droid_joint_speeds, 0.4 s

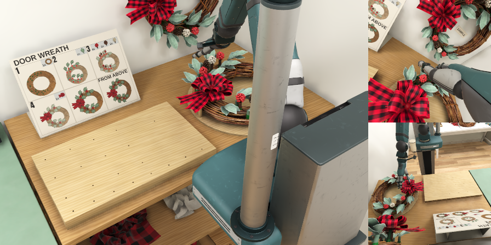R joints 22 28 114 1 0, 579 -191 182, 0 0 -100, 93 -37 0, 41, tips 73 81 90, 27 136 104, 5 138 116. Torso joints 717. Base. Camera -412 541 940, 66 -40 -64, -54 -84 -3

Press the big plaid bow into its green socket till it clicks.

[0.00, 0.00, 0.00, 0.00, 0.00, 0.87, 0.001, -0.043, 0.029, -0.023, -0.097, 0.066, -0.002, -0.106, 0.043, 0.000, 0.000, 0.000, 0.000]
